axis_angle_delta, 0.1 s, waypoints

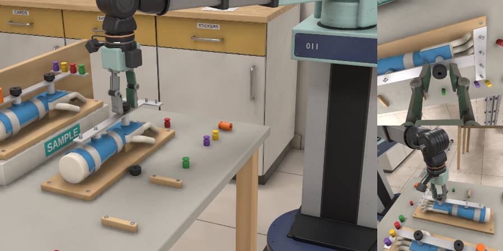R 668 -358 101, 0 0 -100, -98 21 0, 34. Camera 1678 291 516, -84 -41 -37, -43 90 -2

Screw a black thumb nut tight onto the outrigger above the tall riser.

position: 0.0 0.0 0.1; rotation: -0.01 0.00 1.00 53.3
